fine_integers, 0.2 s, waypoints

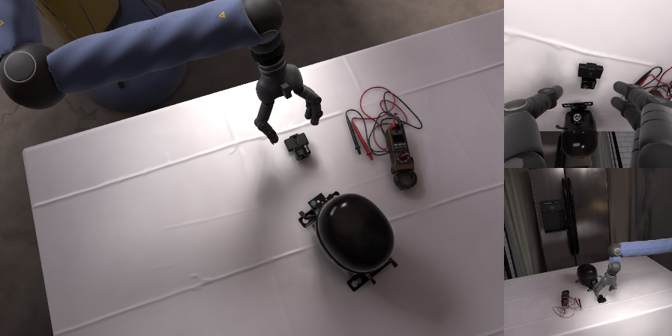R 940 -328 851, 45 -22 -87, 56 82 8, 87, tips 0 -56 177, 15 54 178, -15 54 178. Camera 1042 -761 1827, -14 28 -95, 89 45 0
93996,-32754,85098,7964,24976,-1044,8712,0,-5578,17678,1517,5383,17800,-1517,5386,17800

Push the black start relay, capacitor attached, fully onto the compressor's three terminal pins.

94524,-32419,83678,9475,24697,-1367,8743,0,-5559,17678,1517,5413,17801,-1517,5414,17801
